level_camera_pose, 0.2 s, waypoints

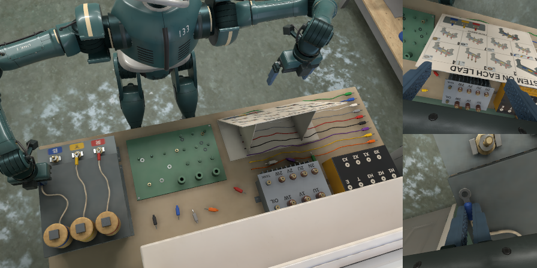R -413 1081 255, 0 100 0, 98 0 19, 9. L 366 806 542, 0 100 0, 97 0 25, 110. Base. Camera 1987, 11 92 38, 99 -11 0
R397770314500600500598500519009 L592701386500600500597500525110 B500500500

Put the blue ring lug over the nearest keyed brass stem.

R398765316500600500598500520006 L591701386
